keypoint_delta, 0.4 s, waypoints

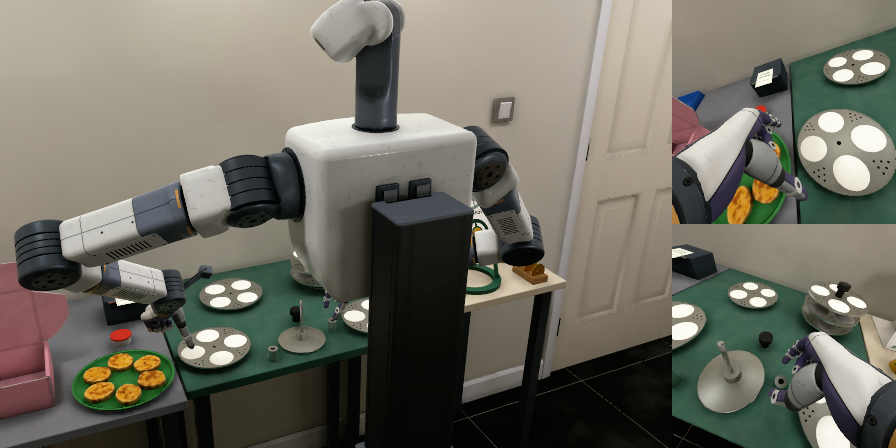R -6 867 1459, -38 91 -17, -41 0 91, 28, tips 15 17 124, 15 77 125, 6 44 74, -10 40 66, -21 39 59. L -370 840 1298, 19 97 18, 67 1 -74, 72, tips 15 12 123, 15 -106 124, 6 -44 74, -10 -40 66, -21 -39 60. Base. Camera 937, 0 39 92, 100 -1 0

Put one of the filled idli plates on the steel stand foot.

R500505500498499505501499496t500500500i500500500m500500500r500500500l500500500 L500543500499499505503500497t500500500i500500500m500500500r500500500l501500499 B500500500
